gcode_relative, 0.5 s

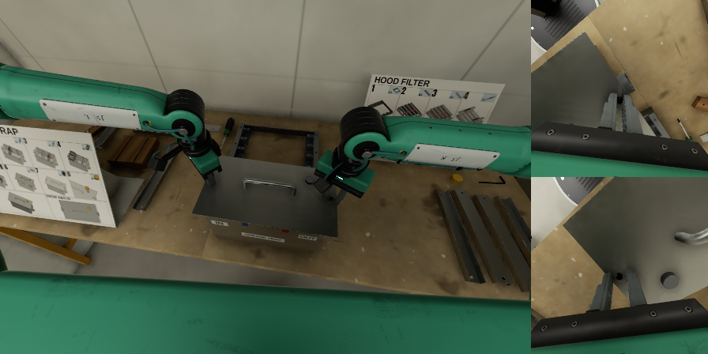R 414 -151 178, 0 -1 -100, 54 84 -1, 22. L 452 173 177, 0 0 -100, 76 64 0, 9. Base. Head 3 53. Camera 129 4 635, 59 3 -80, 5 -100 0

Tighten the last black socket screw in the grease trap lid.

T2 G91 G1 X-0.4 Y0.4 Z0.1 A0.0 B0.0 C-8.0 S0.0
